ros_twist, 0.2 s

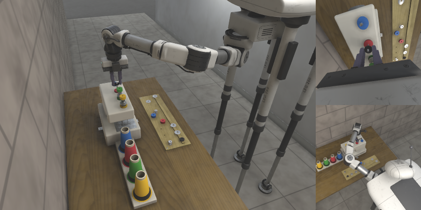R 814 -81 233, 1 -1 -100, -100 1 -1, 21. Base. Camera 949 869 775, -27 -77 -58, -94 33 0

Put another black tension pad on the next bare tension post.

twist: {linear: {x: 0.000, y: 0.000, z: -0.026}, angular: {x: 0.00, y: 0.00, z: 0.00}}
gripper: {position: 0.000}
cmd_vel: {linear: {x: 0.000, y: 0.000}, angular: {z: 0.00}}
